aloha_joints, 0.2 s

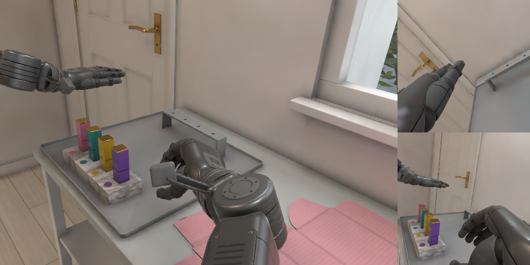R joints 57 78 -54 114 148 -38 -40, 431 -185 159, -9 71 -70, 66 57 50, 36, tips 15 21 124, 21 72 125, 4 72 125, -12 73 122, -28 75 109. L joints 88 49 -82 135 19 -102 89, 507 196 150, 44 15 -88, -86 -22 -47, 30, tips 56 -104 75, 27 -144 96, 4 -153 102, -17 -145 97, -40 -123 85. Torso joints 185. Base. Camera 149 -551 472, 62 65 -44, 74 -68 5
[1.527, 0.859, -1.434, 2.359, 0.323, -1.780, 1.550, 0.31, 0.056, -0.104, 0.075, 0.027, -0.144, 0.096, 0.004, -0.153, 0.102, -0.017, -0.145, 0.097, -0.040, -0.123, 0.085, 0.996, 1.357, -0.940, 1.994, 2.575, -0.669, -0.707, 0.38, 0.015, 0.021, 0.124, 0.021, 0.072, 0.125, 0.004, 0.072, 0.125, -0.012, 0.073, 0.122, -0.028, 0.075, 0.109, 0.185, 0.000, 0.000, 0.000]

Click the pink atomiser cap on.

[1.438, 0.860, -1.518, 2.335, 0.186, -1.734, 1.608, 0.30, 0.055, -0.104, 0.075, 0.027, -0.145, 0.095, 0.004, -0.153, 0.102, -0.017, -0.145, 0.098, -0.040, -0.123, 0.085, 0.996, 1.357, -0.940, 1.994, 2.575, -0.669, -0.707, 0.38, 0.015, 0.021, 0.125, 0.021, 0.072, 0.126, 0.004, 0.072, 0.125, -0.012, 0.073, 0.122, -0.027, 0.075, 0.109, 0.185, 0.000, 0.000, 0.000]
